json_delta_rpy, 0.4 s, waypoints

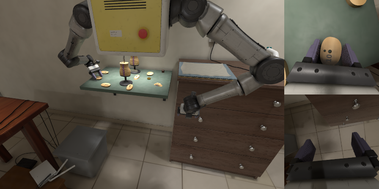R 87 -292 782, 58 0 -82, 0 -100 0, 94. L 385 475 843, -28 -58 -76, -90 44 0, 57. Base. Camera -644 -200 1340, 83 22 -51, 24 -97 -3

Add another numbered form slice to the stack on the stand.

{"right": {"position": {"x": 0.1, "y": -0.1, "z": 0.1}}, "left": {"position": {"x": -0.1, "y": -0.2, "z": 0.0}, "grip": 0.50}, "base": {"forward": 0.0, "left": -0.1, "turn_left": 0.0}}
